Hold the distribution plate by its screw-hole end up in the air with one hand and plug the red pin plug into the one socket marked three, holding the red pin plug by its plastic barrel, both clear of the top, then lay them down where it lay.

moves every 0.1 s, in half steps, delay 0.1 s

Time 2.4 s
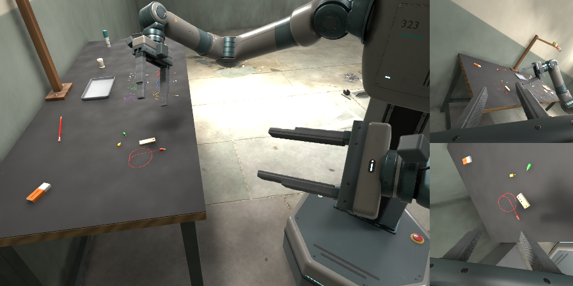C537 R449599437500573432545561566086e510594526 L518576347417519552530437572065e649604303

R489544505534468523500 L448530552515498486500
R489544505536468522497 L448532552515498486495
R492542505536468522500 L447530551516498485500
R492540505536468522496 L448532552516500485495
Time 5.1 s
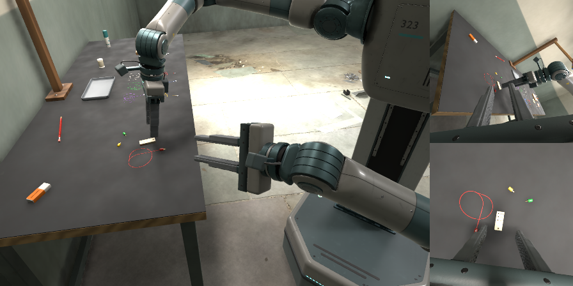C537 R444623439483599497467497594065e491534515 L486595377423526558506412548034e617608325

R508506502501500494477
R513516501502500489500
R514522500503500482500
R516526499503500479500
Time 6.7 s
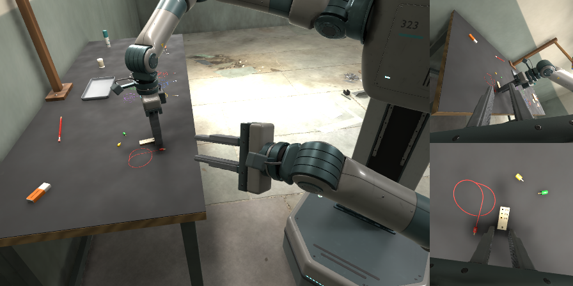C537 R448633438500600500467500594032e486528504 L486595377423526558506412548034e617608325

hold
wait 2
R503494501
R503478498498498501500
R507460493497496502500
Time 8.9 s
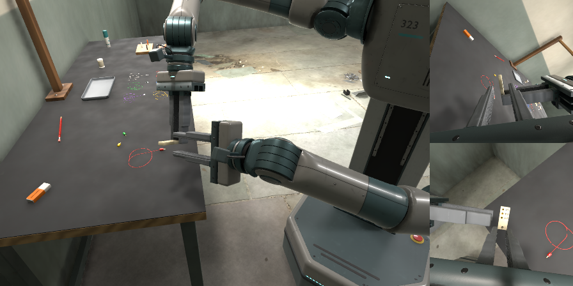C537 R473606396494588453423526558019e489529511 L472600388423526558506412548034e606606336

hold
hold
L498498504500500500492
L494500509
L487502513
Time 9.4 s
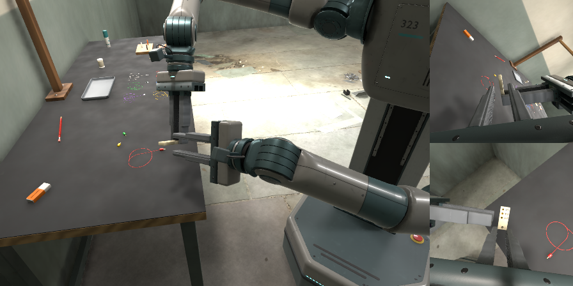C537 R473606396494588452423526558019e489529511 L472600388423526558506412548026e605606336

L485504514
L484504515
L485504514
L485504514
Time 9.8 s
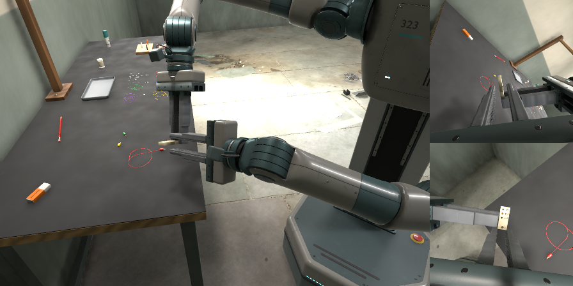C537 R473606396494588452423526558019e489529511 L470601390423526558506412548026e603605339

L486504516
L486504516
L488504515501500502496
L493504512
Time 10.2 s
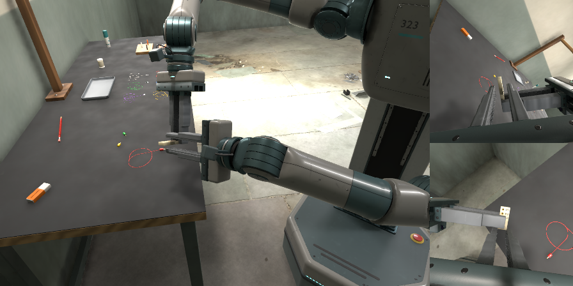C537 R473606396494588452423526558019e489529511 L467602392423526558506412548026e601604341

L499502510
hold
L505498504
L504498502
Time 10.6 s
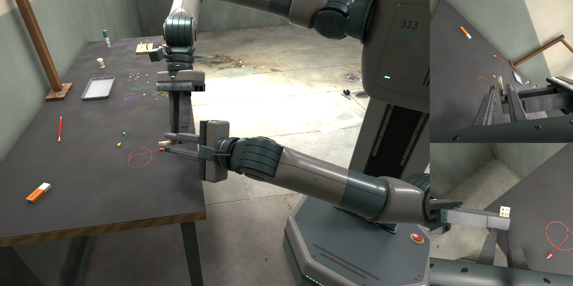C537 R473606396494588452423526558019e489529511 L466603394423525558506412547022e600605343

L503498501500500500496
L503498501
hold
hold
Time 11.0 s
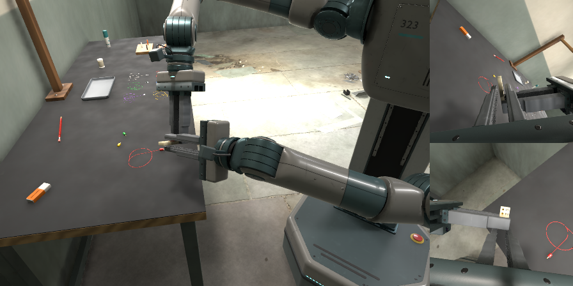C537 R473606396494588452423526558019e489529511 L466603394423526558506412547018e601605343

L504498502498500501482
hold
hold
L503498501500500500500
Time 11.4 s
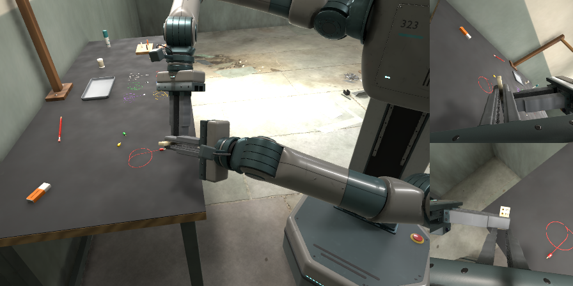C537 R473606396494588452423526558019e489529511 L466603394422526558507412548008e601605343

hold
hold
R503496501500500500525
hold
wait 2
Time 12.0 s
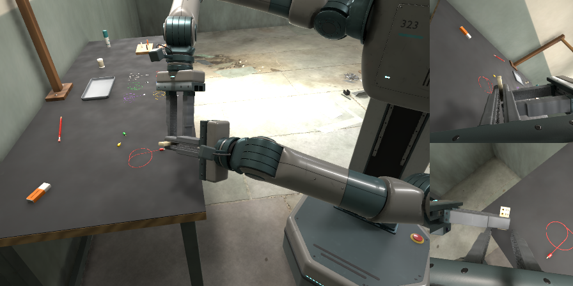C537 R473606396494588452423526558044e489529511 L466604394423526558506412548008e601605343

R505498504
R502496518
R498496534500502500500
R488500548504512502500
R481504555508524502500
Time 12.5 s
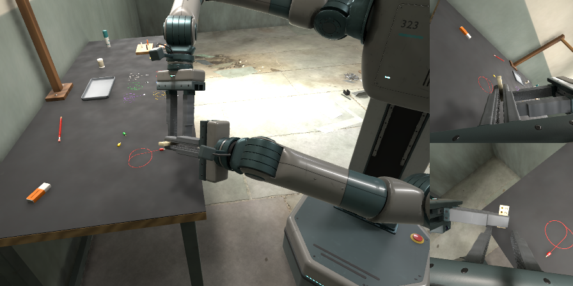C537 R473606398494588453423526558044e490532513 L466603394423526558506412548008e600605343

R470512560514536503500
R462518563518542503500 L504496500
R453524564518544503500
R448530564519544504500
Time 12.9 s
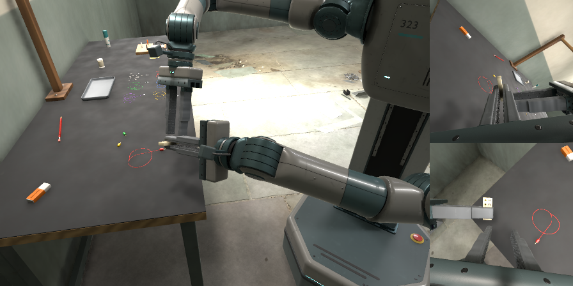C537 R469607406488590457430523568044e492541518 L466603394423526558506412548008e601605343

R445536562519546504500
R444542557519546504500
R445546552519546504500e485440462
R448548545518544503500e481432448
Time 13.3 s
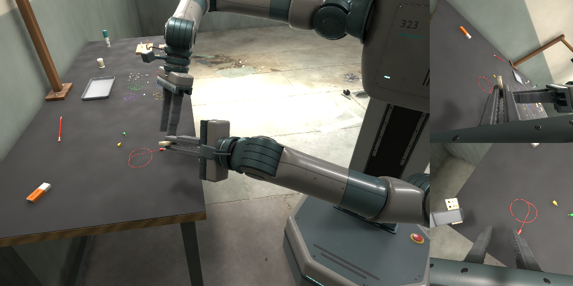C537 R460613416477593472451513586044e491539518 L466603394423526558506412548008e601605343

R457550537518544503500e477428434
R465550530517542504500e474436426
R477550520514532503500
R484544513508520502500
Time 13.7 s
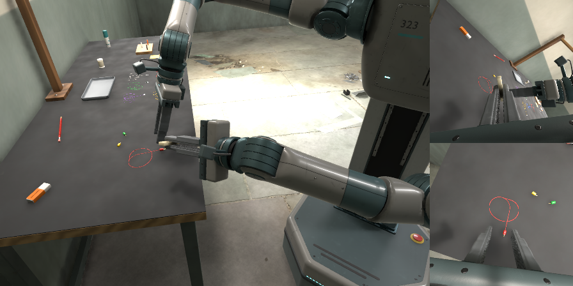C537 R452621423471595488473504596044e488529510 L466603394423526558506412548008e601605343

R493532507
hold
hold
hold
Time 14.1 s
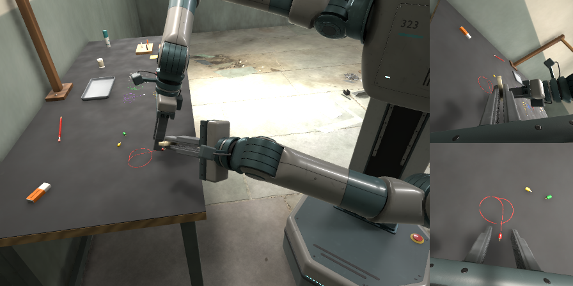C537 R450627424470595494481500598044e486526503 L466603394423526558506412548008e601605343

hold
R503504501500498500484
R503510501
R503516501500496500500
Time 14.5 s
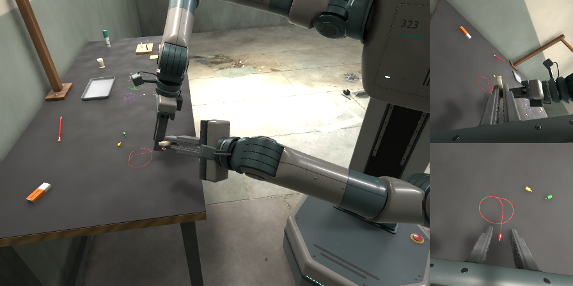C537 R450628424470595494481500598028e486526503 L466603394423526558506412548008e601605343

R503518498
R503520498500496500500
R502518499
R503512501
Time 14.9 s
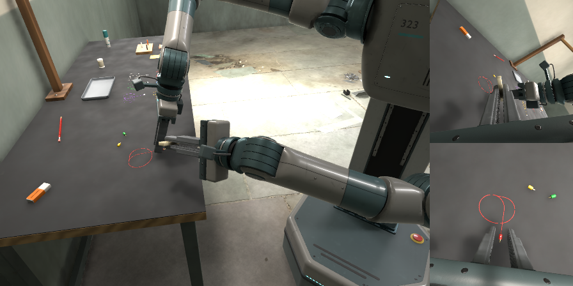C537 R450631424470595494479500598028e486527502 L466603394423526558506412548008e601605343

hold
hold
R503498501500500500490
hold
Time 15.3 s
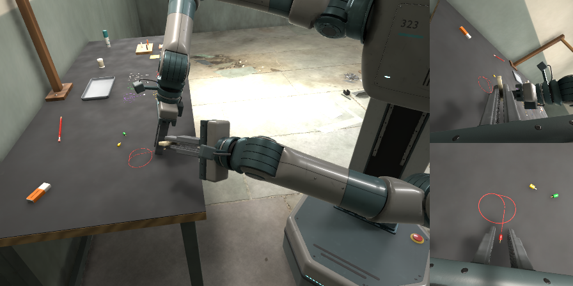C537 R450633424470595493478500598028e485527501 L466603394423526558506412548008e601605343

hold
hold
R503498501499500503482
hold
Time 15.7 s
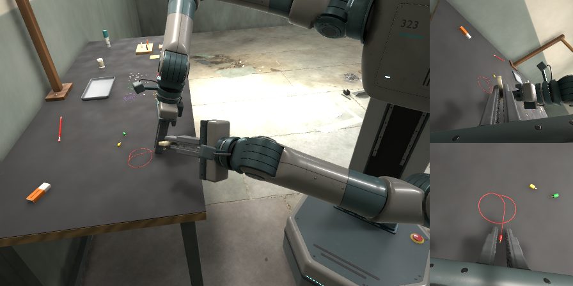C537 R450633424470595493479500598007e485527501 L466603394423526558506412548008e601605343

hold
R503498501500500500500
R503494501
R503482501502504499500 L502498499496500500500
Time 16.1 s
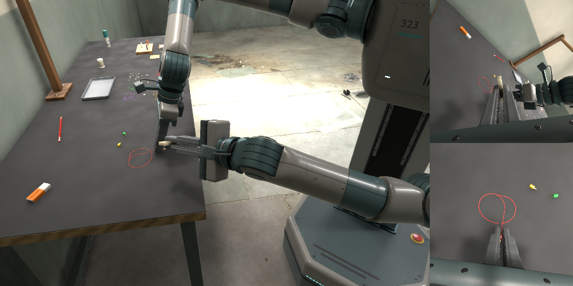C537 R450633424469595493479500598007e485527501 L466603394423526558506412548008e601605343

R503466501502508499500 L502498499494500502500
R505456497503520498500 L503496498488500503500
R506452494504530495500 L505496497484500505500
R505452492507540493500 L504496495480502506500
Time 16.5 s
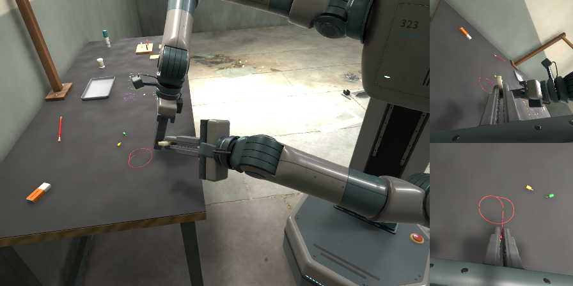C537 R450628424470595496484499599007e485525501 L466603394422527557507414551008e601604342

R505452490509546492500 L505498492477502508500
R506450487509548492500 L503498493474502507500
R509450487510548494500 L505498492472502508500
R509448485509548492500 L505498492472502508500
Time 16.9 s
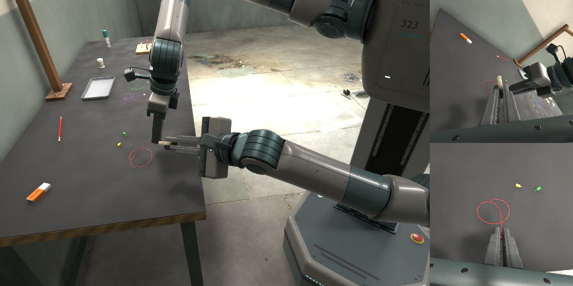C537 R450622422474596507508495600007e484517492 L466603393422531554511421561008e600602340

R511448484509548492500 L505498492472502508500
R511450481509548492500e499468432 L505498492472500508500
R512450478509548492500 L503498493469500508500
R512450478510550494500 L502498492469500508500
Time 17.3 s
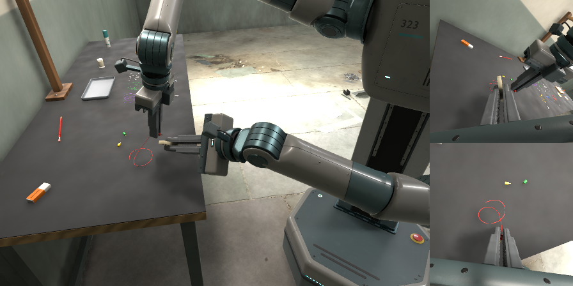C537 R452614419481597517533490594007e484510482 L466604392421535549515432572008e600600338

R513450475510550494500 L503498493470502510500
R514450477510548494500 L503498493472502508500
R514452474509548492500 L505498492472502508500
R516452473509548492500 L505496492472502508500
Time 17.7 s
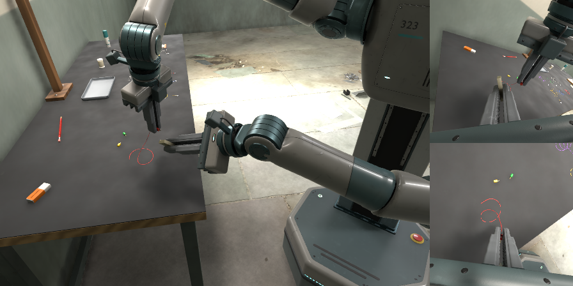C537 R453607416491596526555483582007e485506472 L466604390419539544518445581008e600598336

R516456473509548492500 L505498492471502507500
R518458472509548492500 L505498492471502507500
R519458471507548493500 L503498491469502508500
R519460471508548495500 L503498493470502510500
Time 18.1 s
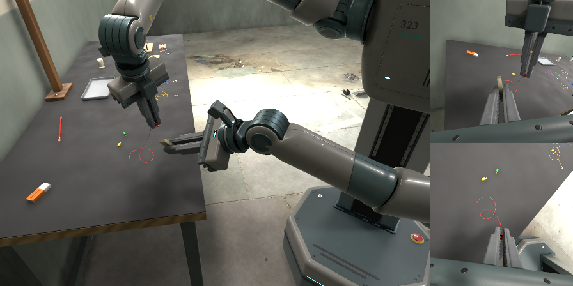C537 R455600412503595531573477564007e486503463 L466604389418542539521459589008e600596334

R519462471510548494500 L503498493470500510500
R521466470509548492500 L503498493472500508500
R521468470509550492500 L505498492472500508500
R522472472509550492500 L505498492472502508500
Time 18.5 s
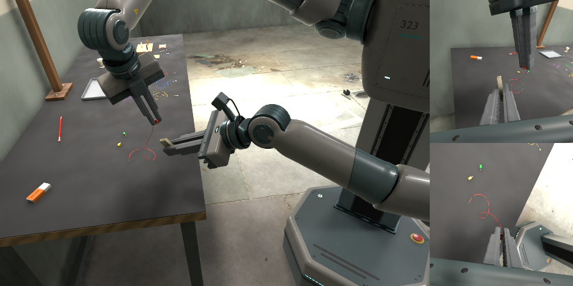C537 R458595407515593534586471542007e486501455 L466604388416543532523474594008e599594333

R524474470509550492500 L505498492472502508500
R525480472509548492500 L503498493475502506500
R525482472510548494500 L504498495478502507500
R525486472510548494500 L502496496484500505500
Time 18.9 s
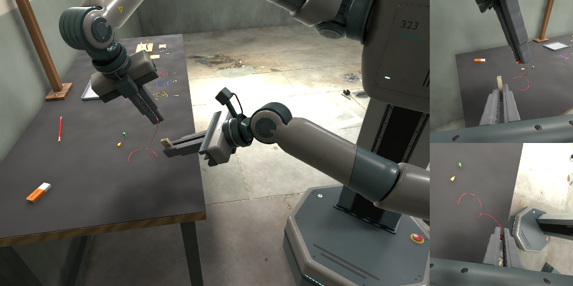C537 R461592402528590532592466516007e487502449 L467604386414544527525489596008e599593332

R527490471509548492500 L503496498488500503500
R528494473507548493500e491524479 L502496499492500503500
R527496475507544493500 L503498501
R526502478506536494500
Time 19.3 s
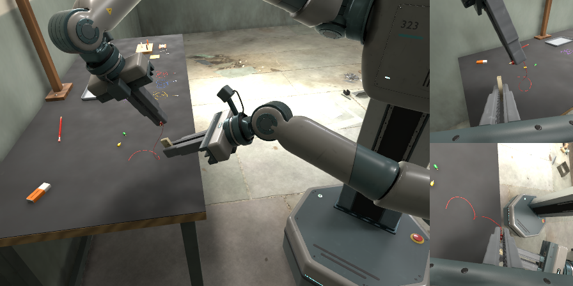C537 R464590398539588528592462490007e487504445 L467604386414544524525495597008e599592332

R526504481505526497500
R519502485503516498500
R513500491
hold
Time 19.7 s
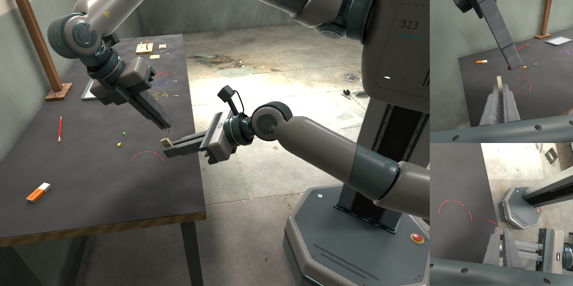C537 R467591395545586525589460477007e486505444 L467604386414544524525496597008e599592332

hold
hold
R506502501
R507508500
R510512501
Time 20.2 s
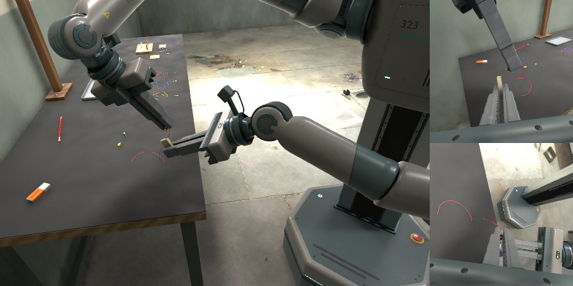C537 R468591395545586524588460476007e486505443 L467604386414544524525496597008e599592332

R510514501
R509514499
R509514499
R509512496
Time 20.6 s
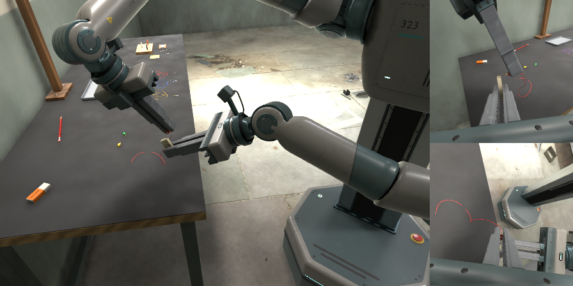C537 R469594395545586524588460476007e486506443 L467604386414544524525496597008e599592332

R508510495
R506506494
hold
hold
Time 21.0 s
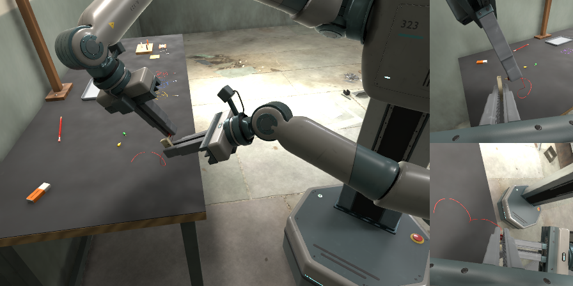C537 R470596394545586524588460476007e486507443 L467604386414544524525496597008e599592332

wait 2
R503498498
R502498496
R500498493
R500498493
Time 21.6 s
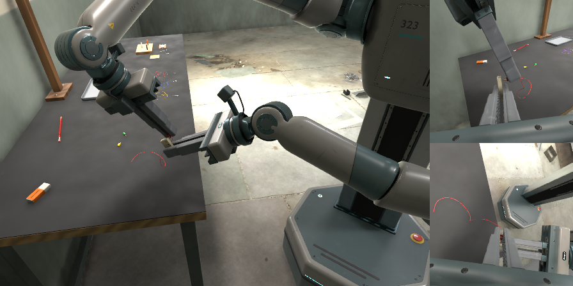C537 R469596393545586524588460476007e486507442 L467604386414544524525496597008e599592332

R501498490
R501498490
R501498487
R501498487
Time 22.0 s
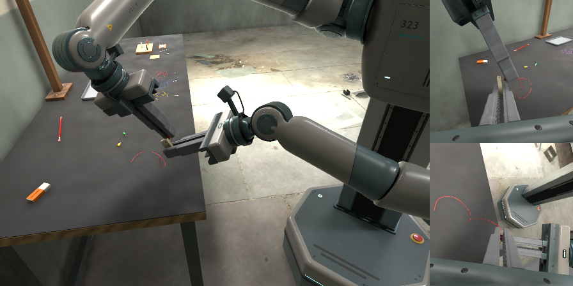C537 R469596392545586524588460476007e486508441 L467604386414544524525496597008e599592332

R500498486
R500496486
R499496487
R500496488
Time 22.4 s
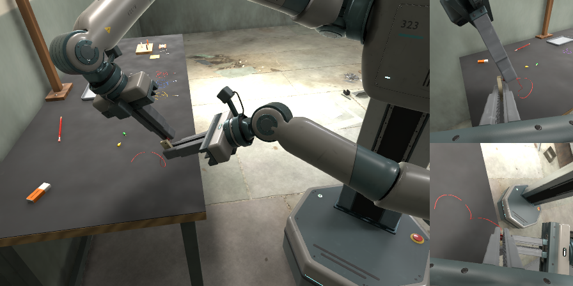C537 R469596390545585525588460476007e486508438 L466604385413544523524496597008e599593332

R501496490497502502500
R501496494
R503496501
R504496507
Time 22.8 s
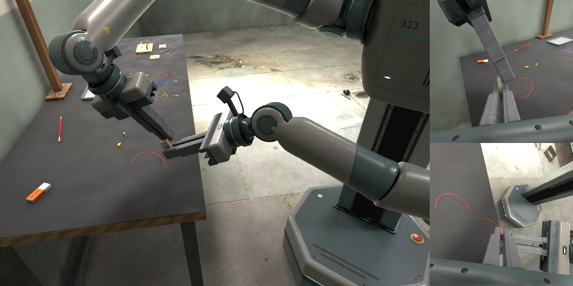C537 R468596390545586525588460475007e486508438 L466604385413544523524496597008e599593332

R505496508
R506496510
hold
hold
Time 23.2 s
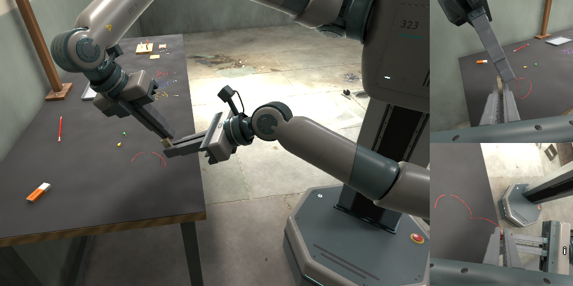C537 R469596391545586524589461475007e486508440 L467604386414544524525496597008e599593332

hold
hold
R504498502500500500510
R504498502500500500509
hold
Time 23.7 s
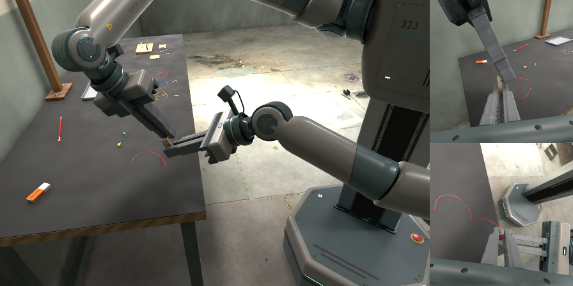C537 R469596391545586523589460475017e486507440 L467604386414544524525496597008e599592332

hold
R503494508498502501500 L502496503508498497500
R506492520494510502500 L502496506522496493500
R508492531486518504504 L500496507536494489500
R511494536475524506500 L501496509543492489500
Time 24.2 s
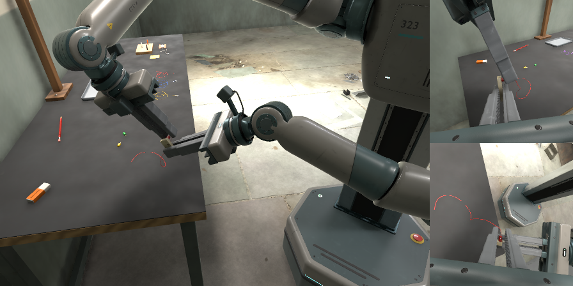C537 R469596392545586522588461475016e486507442 L467604386414544525524492597008e599593333

R512498530468528509521 L501496509545492488500
R513504525463530512500 L501496509545490488500
R515510519462532515500 L501496509546490487500
R516512514463532517500 L501494509548490486500
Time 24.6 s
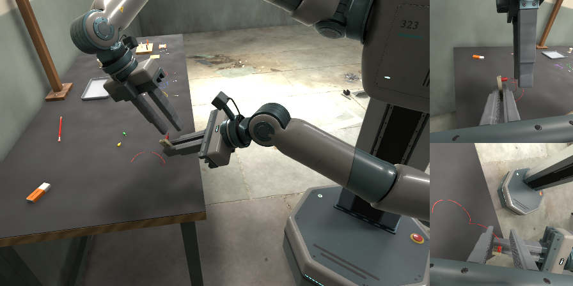C537 R470596397543590504586460468038e485504462 L466604388416544532519469593008e599596335

R518514512466532517500 L502496511549490487500
R517516508469530518500 L502496511551490486500
R516518506467528519500 L501496509549492487500
R515518505466528522500e516544618 L499496510548492486500
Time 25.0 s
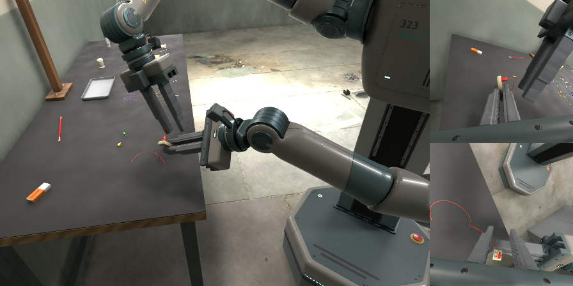C537 R472599399533592480584462461038e487505484 L466604389417541538511445583008e600600338

R511520502463528524500e520548616 L500496507546492487500
R509520496464528525500e521548603 L499496510545492488500
R505520485470524524500 L502496511546490487500
R499522472485516517500 L501496509548490486500
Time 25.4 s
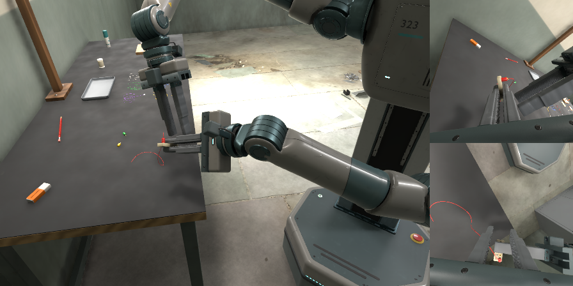C537 R473602400517590460582465455038e490511502 L466604390418537545503425567008e600603341

R495518470497510509500 L501496509542492487500
R496514479
R498506489
L503496501504498500500
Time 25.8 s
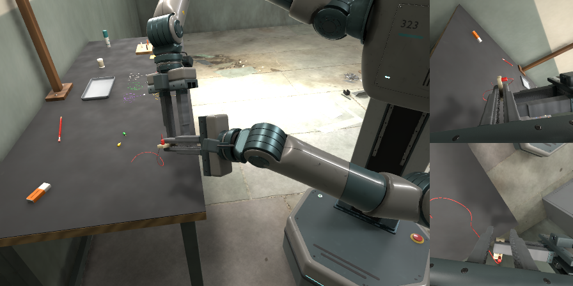C537 R473606396507588454581468451038e490510501 L465603392419532549494413548008e600606345

hold
hold
hold
L503498501
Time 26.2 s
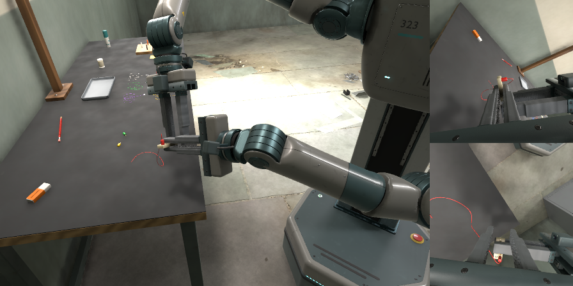C537 R472606395507588453581468451038e490510501 L465603392419532549494412546008e601607345

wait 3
R503498501
hold
hold
R500496496501500502496
R497494492501498502491
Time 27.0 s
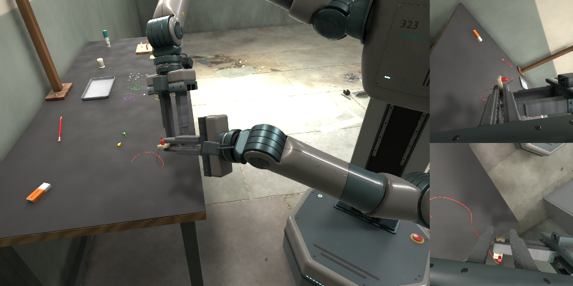C537 R472606395507588454581468451038e490510501 L465603392419532549493412546008e601607345

hold
hold
R502496499
hold
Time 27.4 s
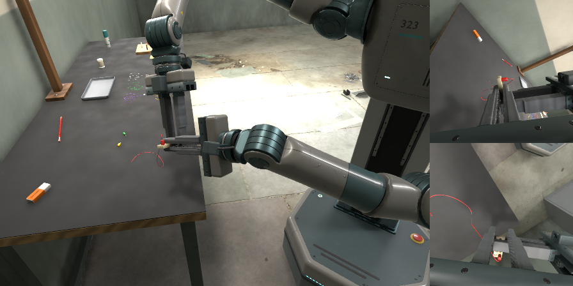C537 R472606394507589454581469451029e490510499 L465603392419532549493412546008e601607345

R503496501498500501471
hold
hold
hold
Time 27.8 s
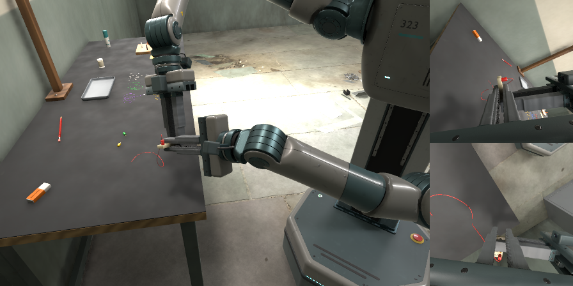C537 R472606394507588454582469451019e490510499 L465603392419532549494412547008e601607345

hold
hold
L503498501500500500518
hold
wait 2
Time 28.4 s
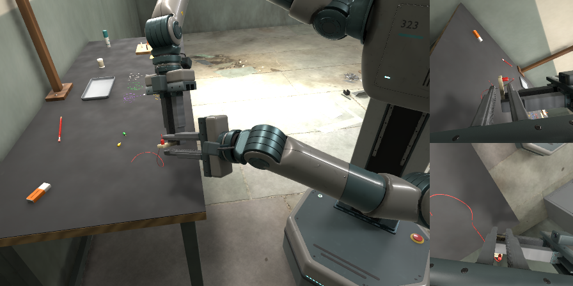C537 R472605394506588454582469452019e490510500 L465603392419532549493412547026e601607345

L509492496
L523486488
R496500505502502499500 L543476475
R488504515504504500500 L566462458
R478508528509510499500 L579450449500502500534
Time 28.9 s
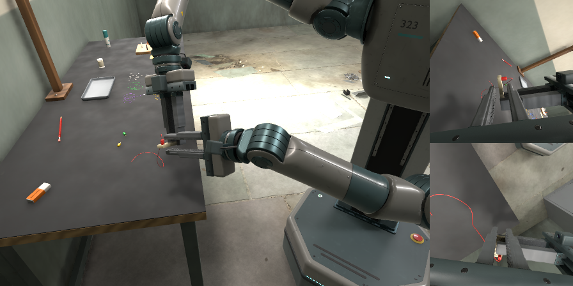C537 R471605394507588454582468451019e490510500 L468602390418532548493412547026e602608343

R469512544515520497500 L586440445
R461518561522528498500 L578440452
R454522577527534497500 L565448461
R450528589528536496500 L548464474
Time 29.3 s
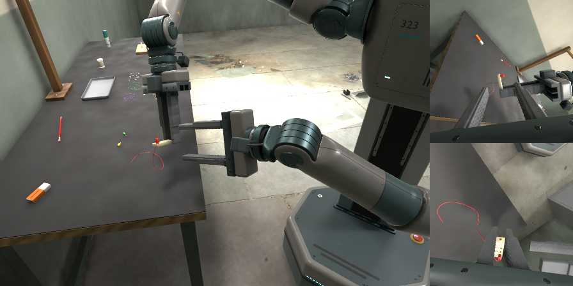C537 R467608400504591459577470443019e490508500 L479594382419532549493412547060e610609334

R447532598530538495500 L529478486
R447538606530538495500
R448542607531538497500
R450548603531536497500
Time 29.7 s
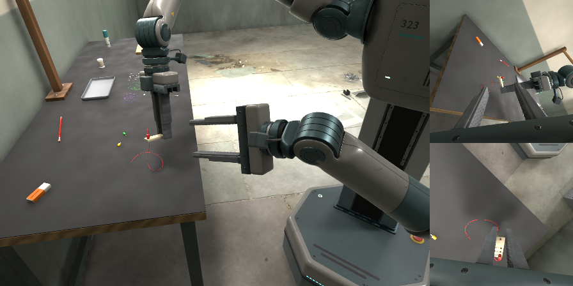C537 R459613414501596472563478425019e492504498 L485590379419532549494412547060e613608330

R454554599531536497500
R459558588531536497500
R466560577531536497500
R475560561525530498500
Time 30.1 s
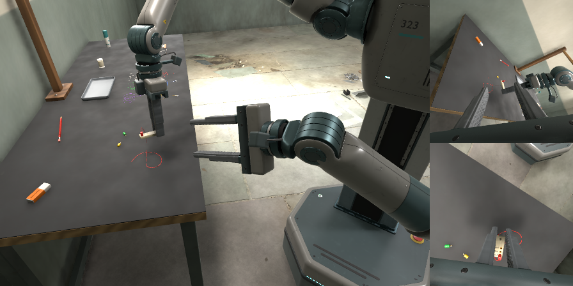C537 R451621429499599488547490412019e491503494 L485590379419532549494412547060e613608329

R484556541518522498500
R491548527
R495536515
R500524507
